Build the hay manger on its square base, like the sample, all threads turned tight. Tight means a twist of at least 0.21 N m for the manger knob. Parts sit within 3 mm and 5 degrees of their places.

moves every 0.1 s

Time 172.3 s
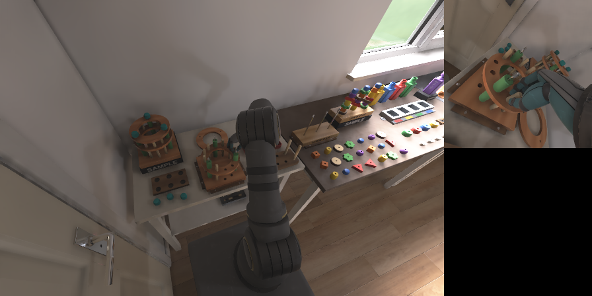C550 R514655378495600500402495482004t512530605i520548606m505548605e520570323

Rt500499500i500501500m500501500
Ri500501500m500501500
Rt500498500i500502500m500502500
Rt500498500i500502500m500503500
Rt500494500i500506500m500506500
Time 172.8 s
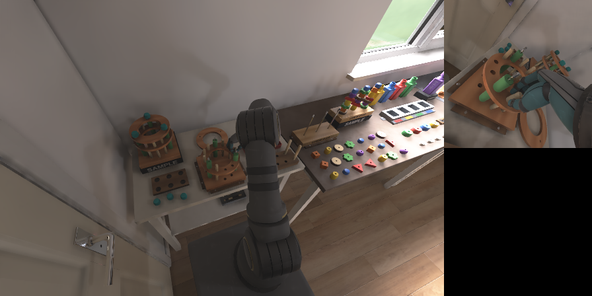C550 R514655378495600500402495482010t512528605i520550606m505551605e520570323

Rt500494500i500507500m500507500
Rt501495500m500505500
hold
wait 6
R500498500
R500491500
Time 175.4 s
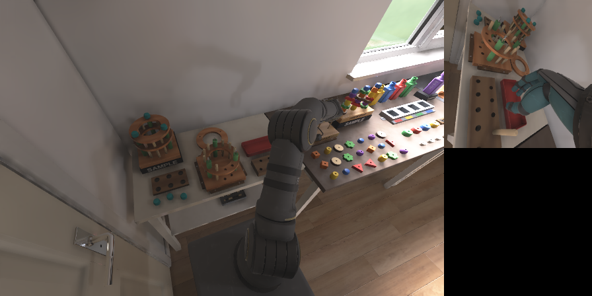C550 R567644381499600500410499544024t513521605i520558606m505558605e540571322

R559504503500521499500
R550505503500519499500
R535508502500513499500
R522512501
R510510501
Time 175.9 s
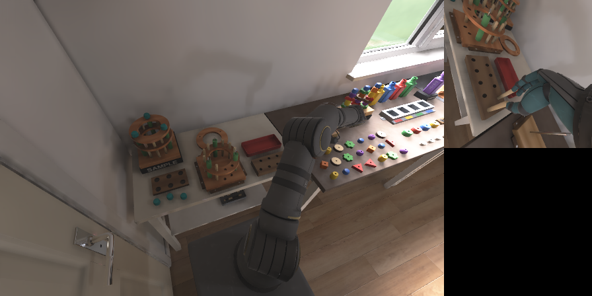C550 R587647382500600499423500564024t513521605i520558606m505558605e549577324

hold
hold
hold
hold
R499505500t500502499i500497499m500499499
R499511500t500507499i499495499m500497499
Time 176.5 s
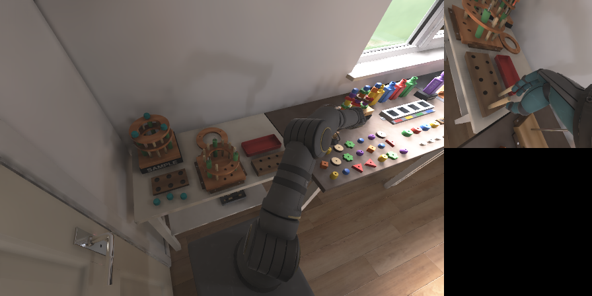C550 R588648383500600499423500564023t513522604i520557606m505557605e550578324

R499517500501500500500t500501500i500498500m500499500e499507505
R499520501t500504500i500498500m500498500
R499519501t501507498i500496499m500496499
R499517500t500499500i500501500m500499500
R500511500i500502501
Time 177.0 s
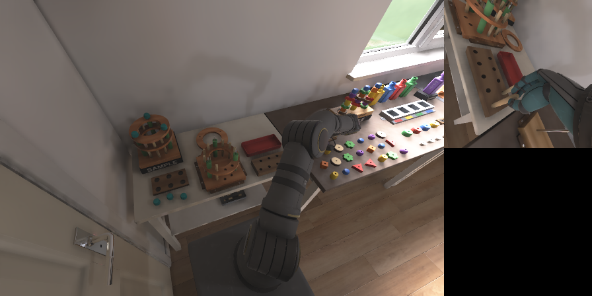C550 R587656383500600500423500564012t513529603i520552605m505553604e550581326

Ri500502501
hold
Rt500501501i500496500m500498501
Rt500504500i500494499m500496500
Rt500505500i500493499m500495500
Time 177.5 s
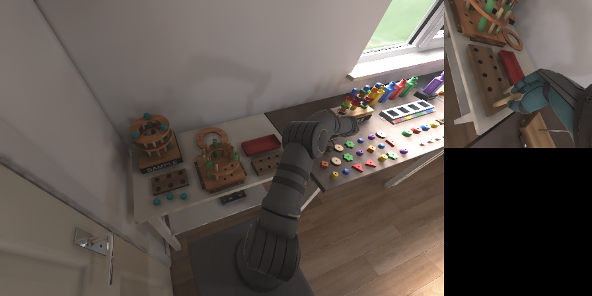C550 R587657383500600500423500564014t513526605i520551606m505553605e550582326

Rt500505500i500494500m500495500
Rt500504500i500496500m500495500
Rt500499500i500495500m500495500
Rt500503499i500498499m500499499
Rt501508498i499498499m500498499
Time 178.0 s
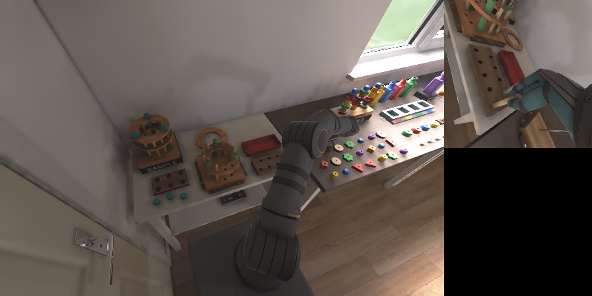C550 R587657383500600500423500564006t513527605i520545606m505547606e550582326

Rt501513496i499497499m500497498
Rt501512496i499496498m500495497
Rt501511496i499494498m500494497
hold
hold
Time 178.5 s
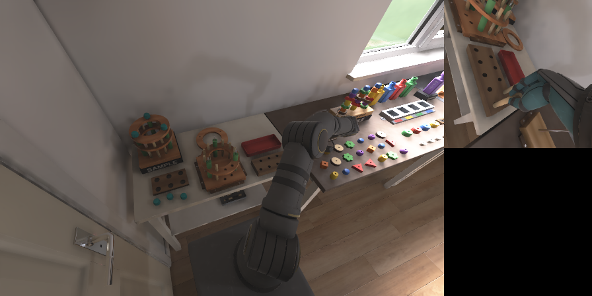C550 R587657383500600500423500564003t513531604i521545605m506548605e550582326

R499490500
R499479500
R499462500
R497449500
R487442496
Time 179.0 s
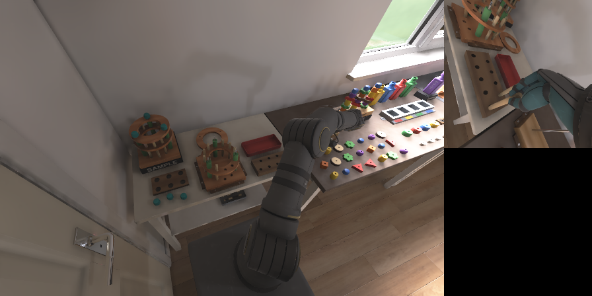C550 R587647383500600500423500564003t513531604i521545605m506548605e549578324

R474443493500501500500
R457458487500502500500e462459477
R444474482501503500500
R435487479501504501500
R432494477501504501500
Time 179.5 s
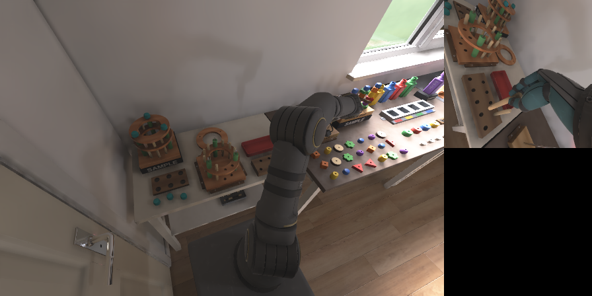C550 R573632379501600501425500566003t513531604i521545605m506548605e535561313

R431496477500504501500
R431497477500504501500
R430497477500503501500
R431497477500503501500
R431497478500504500500
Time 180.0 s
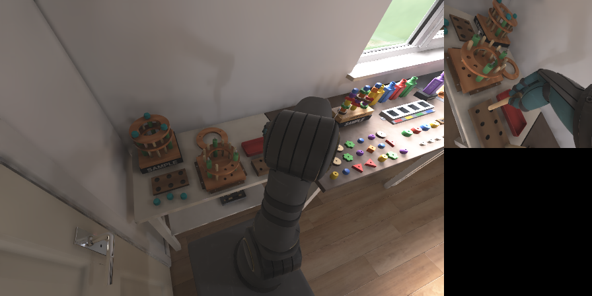C550 R542630368500600503429498571003t513531604i521545605m506548605e528548291

R431497478501504500500
R431496478501504500500
R432496478501504501500
R436496480501503501500
R443498482501503501500
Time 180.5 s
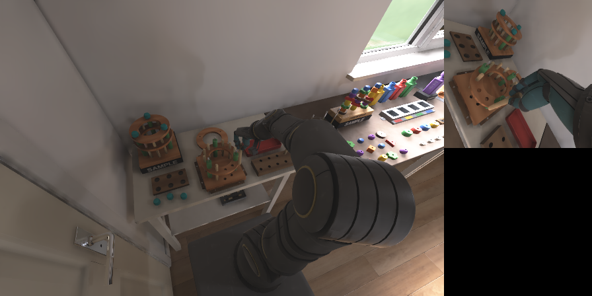C550 R514629359500600504434497575003t513531604i521545605m506548605e533546271

R458503487
R473509492
R487509496
hold
R499502500
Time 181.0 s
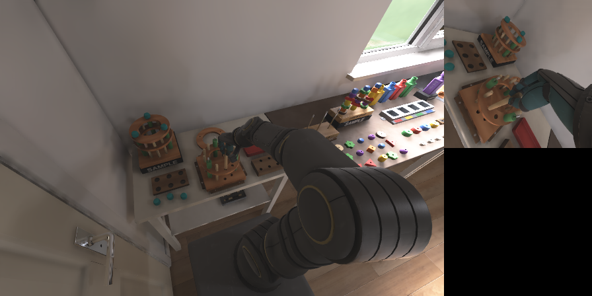C550 R503631355500600504435496576003t513531604i521545605m506548605e534546268

hold
hold
R501501502499501501500
R501502503498501502500
R501503503
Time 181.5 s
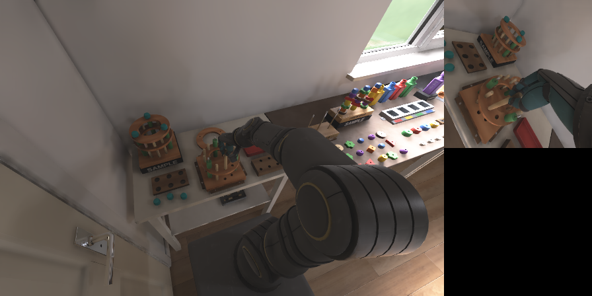C550 R503631355499600504435496576003t513531604i521545605m506548605e533546269

R501504502
R500505501
R500506500
hold
hold
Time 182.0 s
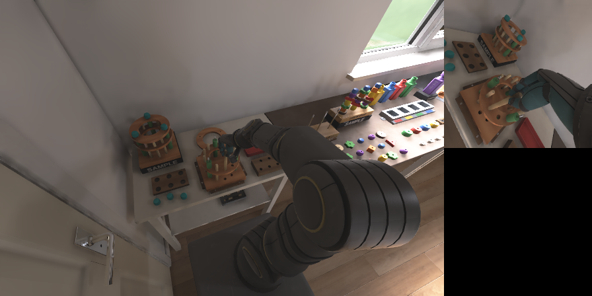C550 R503633356498600503435497576003t513531604i521545605m506548605e533546270

hold
hold
R500504501
R500511501
R500523501500500501500
R500534500
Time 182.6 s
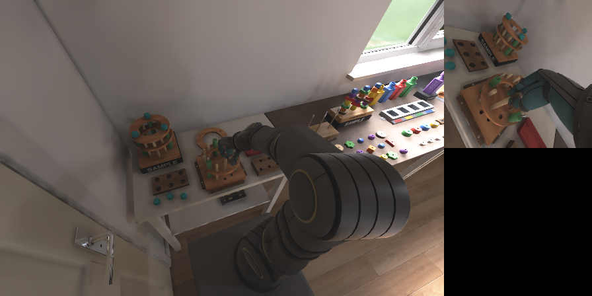C550 R503638356497600503435496576003t513531604i521545605m506548605e532546273

R501540500
R501541500
R501534501
R501527501
R501520501
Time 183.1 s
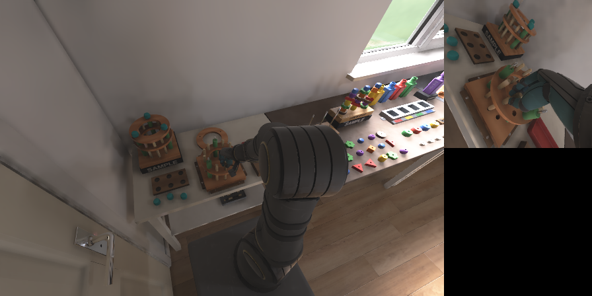C550 R503652356497600503436496576003t513531604i521545605m506548605e524547284

R500516501
R500510501
hold
hold
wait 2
Rt500505499i499498499m500496499
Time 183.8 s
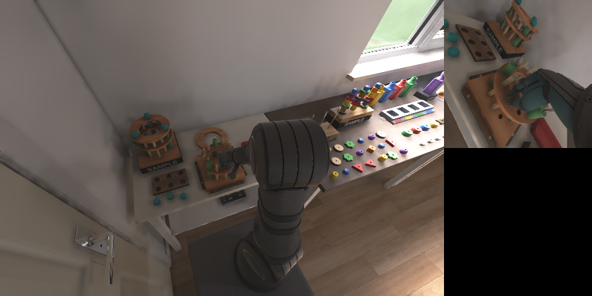C550 R503655356497600503436496576003t513531604i521545605m506548605e521548288

Rt500499500i500499500m500499500
Ri500501500m500501500
Rt500499500i500502500m500502500
Rt500499500i500503500m500503500
Rt500498500i500503500m500503500
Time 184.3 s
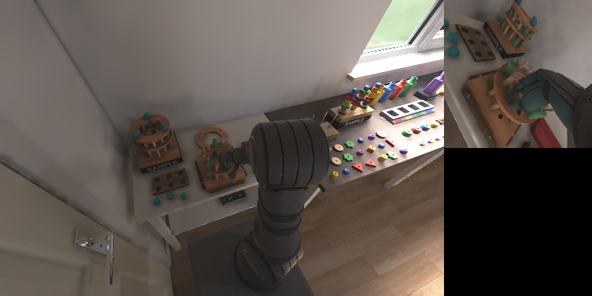C550 R503655356497600503436496576008t513528604i521547605m506551606e521548288

Rt500492500i500510500m500507500
Rt500494500m500505500
Ri499506500
hold
hold
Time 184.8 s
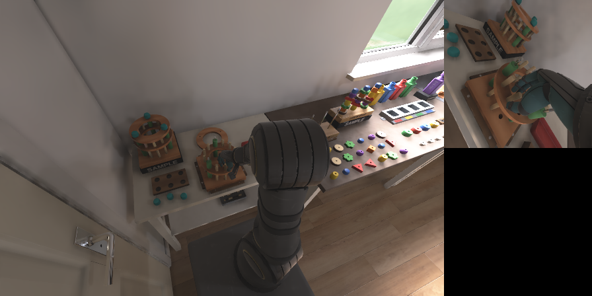C550 R503655356497600503436496576021t513522604i520556605m506557606e521548288

hold
hold
hold
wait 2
R501495500
R501486500
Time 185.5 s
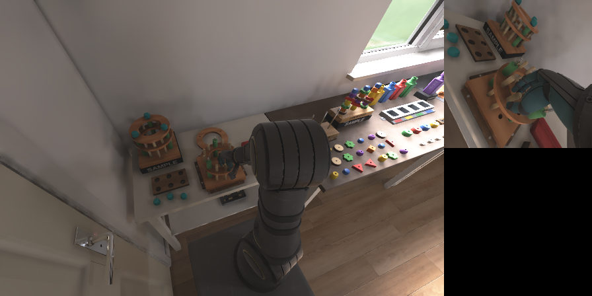C550 R503655356497600503435496576022t513522604i520556605m506557606e521548288

R503472502
R508458504
R521454511500499500500t500499500i500501500m499501500
R538460518500498500500
R553475525499496499500i500501500
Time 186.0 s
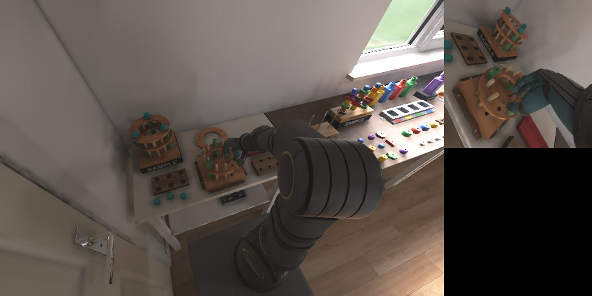C550 R510639359496600503434495575023t513521604i520557605m505557606e529546278

R561490528499495499500
R564501530499495499500
R565506531500496499500e481515559
R565508532500496499500e487522563
R565509531500496499500
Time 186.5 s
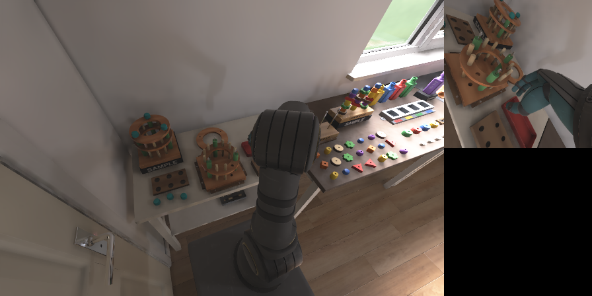C550 R536640372498600502430497571023t513521604i520557605m505558606e523550296

R565509531500496499500
R565509531499496499500
R565509531499495499500
R565509531500495499500
R563509529500496499500
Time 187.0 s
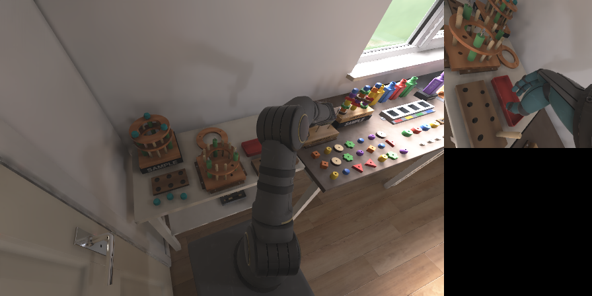C550 R563643384499600500425499566023t513521604i520557605m505558606e531565318

R558508527500496499500
R546510522
R531513515
R517513508501499499500
hold
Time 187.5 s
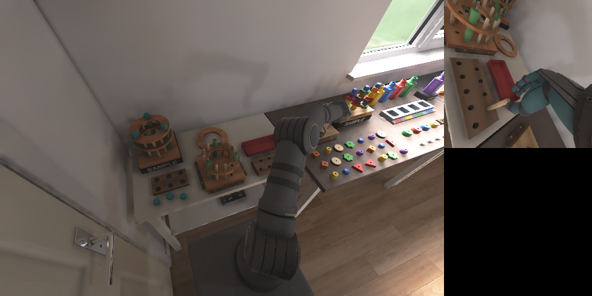C550 R578648391499600500423499564023t513521604i520557605m505558606e544579327

hold
hold
R500500501
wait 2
R499508500t500503500i500497500m500497500e497505504
R499516499t500504500i500498500m500497499
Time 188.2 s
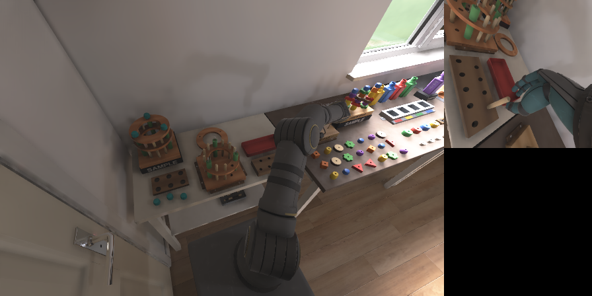C550 R579649392500600500423500563022t513522604i520557605m505557606e545581327

R499523499499501500500t500502500i500498500
R499524500t500503499i500498499m500498499
R499517500t499500500i500499500m501500500
Rt500499500
hold
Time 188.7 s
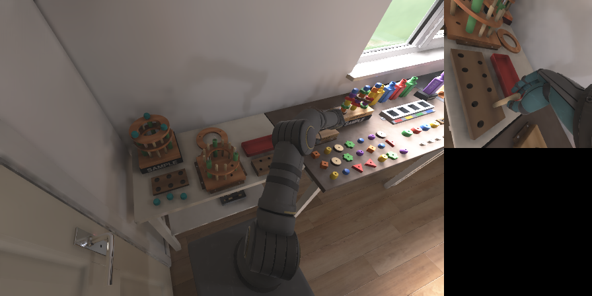C550 R578657391500600499423500564017t513525604i520554605m506554605e545584329

Rt500501500i500498500m500498500
Rt500504500i500495500m500496500
Ri500495500m500496500
Rt500504500i500495500m500496500
Rt500503500i500494500m500495500
